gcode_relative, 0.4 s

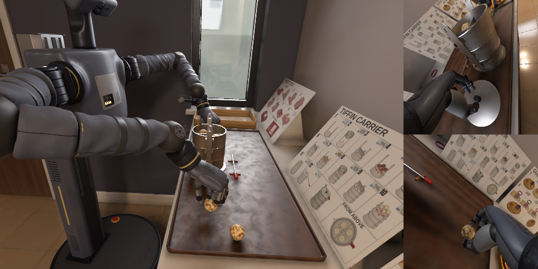R 528 -234 55, 1 0 -100, 99 13 1, 19, tips 15 22 124, 15 69 125, 7 44 67, -10 41 59, -22 40 54. L 451 192 52, 0 0 -100, -75 67 0, 30, tips 15 -25 124, 24 -69 125, 6 -69 126, -10 -40 66, -21 -39 59. Base. Camera 574 -708 454, -15 91 -39, 98 18 3

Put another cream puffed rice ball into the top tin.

T1 G91 G1 X-35.0 Y59.2 Z52.0 A-0.3 B-0.2 C-10.1 S4.0
T2 G91 G1 X0.0 Y0.0 Z0.0 A0.0 B0.0 C0.0 S29.8
